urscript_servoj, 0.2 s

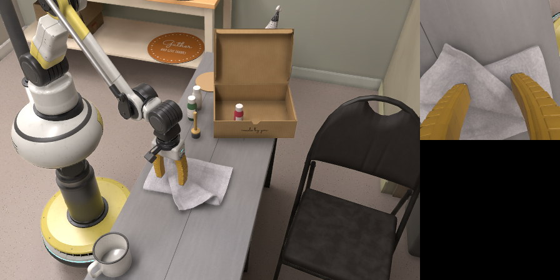R joints 66 36 136 0 90 77, 259 -510 65, 0 0 -100, -60 80 0, 59. Torso joints 101. Camera -33 -1304 1054, 34 63 -70, 88 -48 0
servoj([1.1485, 0.6239, 2.3697, 0.0001, 1.5746, 1.3441])
rq_move(120)
set_torso([0.101])

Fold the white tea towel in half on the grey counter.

servoj([1.1783, 0.6648, 2.3363, -0.0007, 1.5623, 1.0613])
rq_move(121)
